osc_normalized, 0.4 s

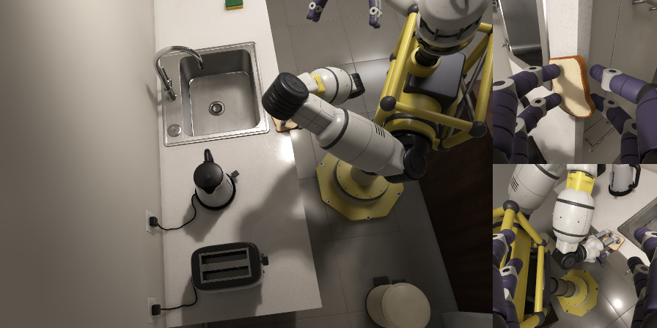R 391 -51 471, -10 79 -60, 95 -9 -29, 202, tips 29 -117 235, 29 116 235, -29 116 235, -29 -116 235. L 502 169 6, 68 36 -65, -57 -31 -76, 50, tips 29 38 234, 29 -37 234, -29 -37 234, -29 37 234. Camera 316 952 1527, 18 -31 -93, -93 -36 -6

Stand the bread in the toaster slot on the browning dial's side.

[0.000, 0.000, 0.000, 0.000, 0.000, 0.000, -1.00, 0.000, 0.000, 0.000, 0.000, 0.000, 0.000, 0.000, 0.000, 0.000, 0.000, 0.000, 0.000, -0.002, 0.000, 0.021, 0.011, -0.008, 0.013, 0.57, 0.000, 0.009, 0.012, 0.000, -0.027, 0.013, 0.000, -0.027, 0.013, 0.000, 0.028, 0.013]
